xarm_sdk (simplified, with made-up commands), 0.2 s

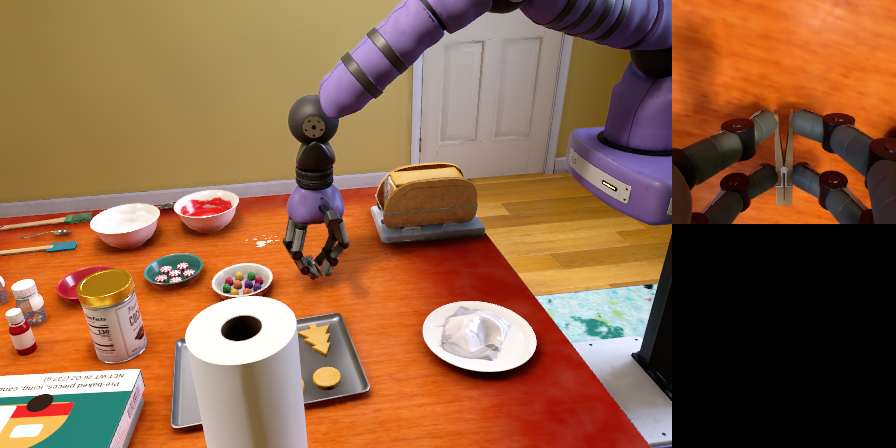R 683 90 37, 4 1 -100, 96 27 4, 7, tips 19 -11 147, 18 12 147, -18 11 147, -18 -12 146. Camera 726 894 527, -9 -88 -46, -99 12 -4
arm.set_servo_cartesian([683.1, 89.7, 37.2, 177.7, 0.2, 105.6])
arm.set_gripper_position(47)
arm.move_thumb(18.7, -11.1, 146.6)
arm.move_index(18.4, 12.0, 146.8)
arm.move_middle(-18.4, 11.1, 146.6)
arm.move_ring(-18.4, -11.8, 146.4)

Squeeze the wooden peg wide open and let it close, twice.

arm.set_servo_cartesian([677.6, 92.8, 55.3, 171.2, 0.8, 105.5])
arm.set_gripper_position(0)
arm.move_thumb(18.7, -4.8, 144.3)
arm.move_index(18.4, 2.7, 143.5)
arm.move_middle(-18.4, 2.8, 143.4)
arm.move_ring(-18.4, -3.8, 143.3)
